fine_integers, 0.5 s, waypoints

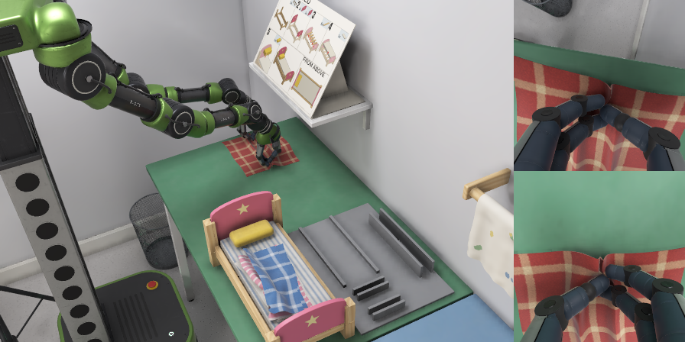R 666 22 8, -2 0 -100, -100 -2 2, 0, tips 0 3 141, 12 15 143, -12 2 145. L 665 200 8, -2 -1 -100, 100 9 -2, 0, tips 0 9 141, 12 -3 144, -12 5 144. Base. Camera 31 -1582 1292, 27 75 -61, 91 -40 -8
66594,2210,767,22321,-21903,-265,0,0,265,14143,1151,1486,14336,-1152,191,14516,66453,19996,786,-21151,-23097,246,0,0,927,14134,1152,-260,14353,-1151,486,14379,0,0,0

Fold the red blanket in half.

66532,2188,1188,22285,-21885,-252,48,0,1780,13257,1152,756,14069,-1151,-1629,13665,66475,20053,1203,-21086,-23031,258,0,0,-471,13536,1151,823,13874,-1152,1707,13723,15,10,0
